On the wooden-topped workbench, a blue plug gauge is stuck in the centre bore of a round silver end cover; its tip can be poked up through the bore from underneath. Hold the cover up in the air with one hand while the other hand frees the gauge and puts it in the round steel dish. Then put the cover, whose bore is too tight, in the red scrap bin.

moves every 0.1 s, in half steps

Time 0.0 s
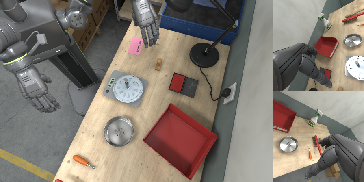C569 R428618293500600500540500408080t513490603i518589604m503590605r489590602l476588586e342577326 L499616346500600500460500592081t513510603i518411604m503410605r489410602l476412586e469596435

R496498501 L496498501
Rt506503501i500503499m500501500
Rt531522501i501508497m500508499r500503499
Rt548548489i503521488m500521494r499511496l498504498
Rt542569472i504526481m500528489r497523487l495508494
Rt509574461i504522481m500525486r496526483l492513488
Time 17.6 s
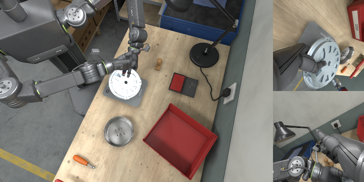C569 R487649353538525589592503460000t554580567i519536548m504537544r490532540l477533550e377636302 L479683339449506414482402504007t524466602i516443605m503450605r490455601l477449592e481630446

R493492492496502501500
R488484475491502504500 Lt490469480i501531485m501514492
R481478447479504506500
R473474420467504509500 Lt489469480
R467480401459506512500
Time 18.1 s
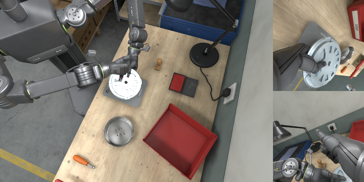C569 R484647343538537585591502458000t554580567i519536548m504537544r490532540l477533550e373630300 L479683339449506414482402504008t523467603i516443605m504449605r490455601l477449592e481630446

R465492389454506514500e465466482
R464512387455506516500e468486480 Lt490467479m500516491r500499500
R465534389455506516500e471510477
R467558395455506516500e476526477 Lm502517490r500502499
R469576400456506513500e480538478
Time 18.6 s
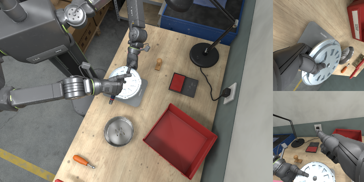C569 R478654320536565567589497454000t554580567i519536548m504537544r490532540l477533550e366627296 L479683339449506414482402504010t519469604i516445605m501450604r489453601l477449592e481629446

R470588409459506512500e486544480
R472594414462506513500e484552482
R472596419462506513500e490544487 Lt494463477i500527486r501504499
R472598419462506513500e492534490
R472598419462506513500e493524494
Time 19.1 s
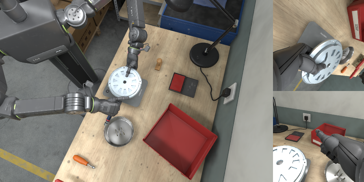C569 R473674301532583545587492452000t554580567i519536548m504537544r490532540l477533550e363636292 L479683339449506414482402504010t518471604i517446604m503450604r490453602l477449592e481630446

R474598418464506512500e497522497 Lr500502499
R477588425465506510500e502518499
R481572441473504508500e505514502
R485548461481502506500
R490524480 Lt495463477r501504499
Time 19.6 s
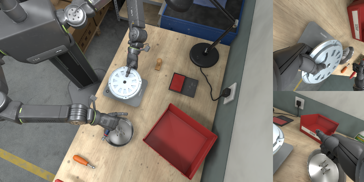C569 R469691287528592527587488452000t554580567i519536548m504537544r490532540l477533550e362640291 L479683339449506414482402504010t518471604i517446604m503450604r490453602l477449592e481630446

hold
hold
Lm501517490r500502499
hold
R499500503 L498496501
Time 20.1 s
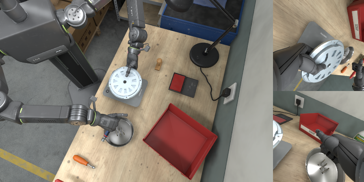C569 R469691286527593526587488452000t554580567i519536548m504537544r490532540l477533550e362640291 L479683339449506414482402504011t518472604i518448604m507449604r490452602l477449592e481630446

R509518501497502493500 L506488498500496500500m498516491r500504498
R522538500496504484500e513554506 L517480493499490498500e501498497
R528560500496504478500e513586510 L533466485501480497500e500484494
R528574500495506476500e511606513 L546454480503472497500
R519574499495506476500l500501498e506606515 L554450472503468497500t498461477r501505498
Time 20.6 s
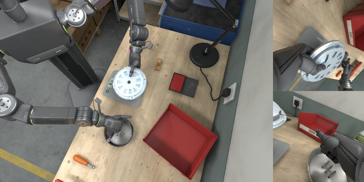C569 R474702286538589523584477450000t554580567i519536548m504537544r490532540l477533550e364651292 L486678336459508409481402500012t517472605i518448604m507449604r489452602l477449592e480627446

R512562502496506478500e496598517 L558450466503466497500
R503546503495504483500e495578515 L557454460503464497500
R499536503499502487500i500502497m500502497e496556512 L556458452503464497500
Ri499501505m500499506r500500507l499502503 L557464443503464497500
R496510501i499506521m500503525r500504525l499506512 L557470437503466497500
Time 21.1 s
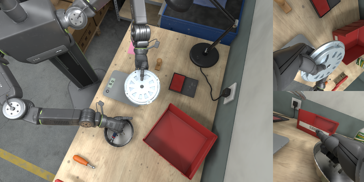C569 R476710286547586521580469449000t554580567i519536551m504536547r491531544l476534553e363666294 L499670326483512402479403491012t517472605i518448604m507449604r490452602l477449592e483620438

Ri500516528m500517539r499519538l498512515 L557476432501466497500
Ri500518525m500522534r499521531l499511513 L556478430501466497500t499461477e533496427
Ri501514514m500517516r499518516l499509508 L556480428503464497500e533498420
Ri500507506m500508505l499507505 L556478428503464497500e526488412
Rl499507504 L553480427503464497500
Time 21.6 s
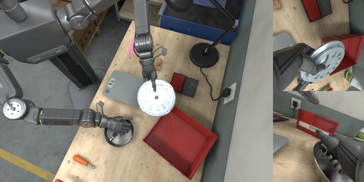C569 R476711286547585521580468449000t554580567i519554581m504556585r490552580l475549570e363666295 L513667311507516402481403483012t517472605i518448604m507449604r490452601l477449592e489617422

Rl500502501 L549482423503464497500
R499492503l500498499 L546486420503466497500t500461477m497517490
R501484502 L541490415505466496500
R501464502 L536494412505468496500
R499442503 L534496411503468497500
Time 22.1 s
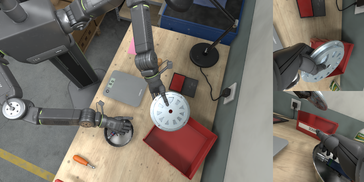C569 R477707285547585521580468449000t554580567i519555581m504556585r490553580l474548570e363665294 L524665294531519407484405475011t518473605i518448604m507449604r490453601l477449592e488607398

R482418503 L530498408502468495500e481500370
R463402504 L529498409502468495500e486524377
R439396503 L527500410504468494500e484538379
R424402504 L526500412505468496500t501461477e478546380
R420422504 L520500425503472497500e478546395
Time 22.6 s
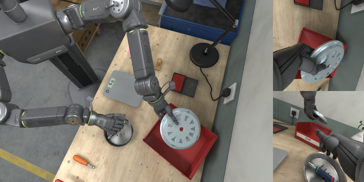C569 R468689285548585521580468449000t554580567i519555581m504556585r490553580l474548570e354656288 L531666275552521417488406469011t519472605i518448604m507449604r490453601l477449592e484610373

R427442505 L514498443501480497500e481544419
R450466505 L507498469501488497500e489532451
hold
L500494500
hold
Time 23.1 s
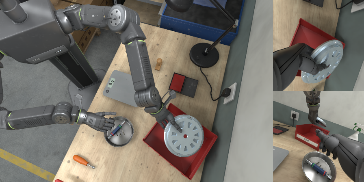C569 R461683286547585521580468449000t554580567i519555581m504556585r490553580l474548570e345652284 L533667269558522421490406467011t519472605i518448604m507449604r490454601l477449592e482616363

R494498502 Lm497517490
hold
hold
hold
R494498502 L495494504
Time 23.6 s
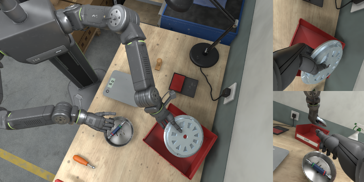C569 R460683286547585521580468449000t554580567i519555581m504556585r490553580l474548570e345652284 L533666269558522421490406467011t519472605i517448604m506450604r490454601l477449592e482616363

hold
L495494504
hold
Li500526486m498517489r500502500
hold
hold
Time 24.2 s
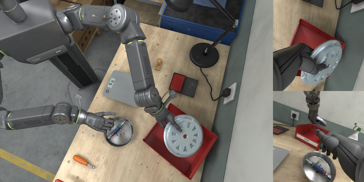C569 R460683286547585521580468449000t554580567i519555581m504556585r490553580l474548570e345652284 L533666270558522421490406467011t519472605i516448604m505450603r490455601l477449592e482616363

L493494520499502498500i501525487r500499501
L487494544499506498500
L482494578499510498500r500497501
L476494607497514499500
L471496623497518499500i501524488m499516491r500499500e538486633
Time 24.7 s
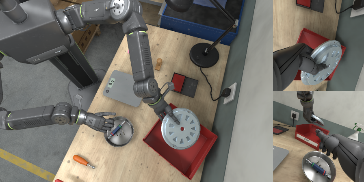C569 R460683285547585521580469449000t554580567i519555581m504556585r490553580l474548570e345652284 L531666279554521419488406467011t519472604i516448604m505450603r490452602l477449592e486611375

L468498631499518498500r500502499e539506646
L468498631500520500500e533524655
L467498629500518500500e528546657
L467496629500518500500e521574662
L469496628499518498500e519636662
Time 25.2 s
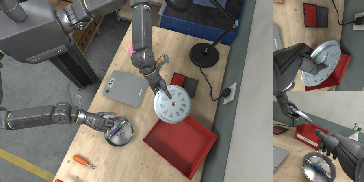C569 R460683286547585521580468449000t554580567i519555581m504556585r490553580l474548570e345652284 L526666307544521413484406469010t519472604i515447604m504450603r490454601l477449592e492617408

L470498602499518498500e516694627
Re503502501 L470500570498516501500e507732572
L476502537
hold
L494498511
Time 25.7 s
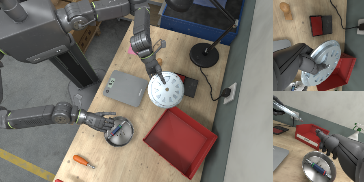C569 R460683285547585521580469449000t554580567i519555581m504556585r490553580l474548570e345653284 L521667321535521409481406471010t520471604i515447604m504450603r490454601l477449592e494653425

hold
hold
hold
hold
Le500514494
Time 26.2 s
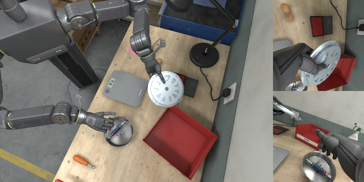C569 R460683286547585521580469449000t554580567i519555581m504556585r490553580l474548570e345653284 L521667322535521409481406471010t520471604i515447604m504450603r490454601l477449592e493654425

Le499526492
L496496491499498498500e504510483
L503496475499496498500e510486472
L512498450499490496500e514514438
L521496417499486496500t498462477i502525487e513550387
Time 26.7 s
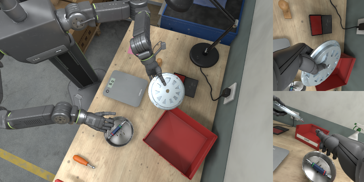C569 R460683286547585521580468449000t554580567i519555581m504556585r490553580l474548570e345653284 L522667318538521410481406470010t520472604i515447604m504450603r490454601l477449592e495656420

L521496384498484494500e510558352
L519492363498484494500e505530334
L519492357497482493500e497504340
L519490359497482493500e489484347
L520496365499482492500e480470353
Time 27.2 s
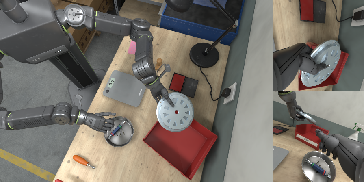C569 R460683285547585521580469449000t554580567i519555581m504556585r490553580l474548570e345652284 L529667292549519415483407469010t519471604i515447604m503450603r490454601l477449592e495663390

L523502368500482494500e471458357
L526522380502484495500e464452372
L530554402504488499500e462462393
L530584430507492502500e460484410
L528606457509496505500
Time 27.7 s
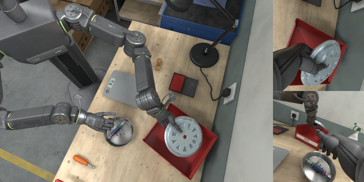C569 R460683285547585521580468449000t554580567i519555581m504556585r490553580l474548570e345652284 L536675269558521421485408464010t519471604i515447604m503450603r490454601l477449592e489655365

L522610474509498505500
L515596488506500504500
L506576493505500502500
L499560498
L496548501
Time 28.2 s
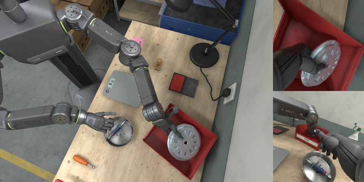C569 R460683286547585521580468449000t554580567i519555581m504556585r490553580l474548570e345652284 L540694264558527423488409460010t519471604i515447604m503450603r490454601l477449592e483660357

L494534502
L495520504t497462477i502525487
hold
hold
Li501526486r500499500
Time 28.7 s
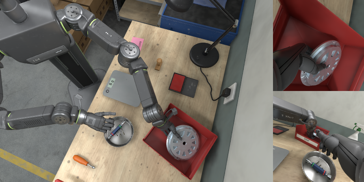C569 R460683286547585521580468449000t554580567i519555581m504556585r490553580l474548570e345652284 L540700264558527423488409459010t519472604i516447604m504450603r490454601l477449592e482662356

hold
hold
L493496505497498510500t497476490i500515494m500510495r500501500
L491494506495496521500t500498500i500502500m500501500r500501500
L490494508496492527500t500501500i500499500m500499500r500499500l500499500
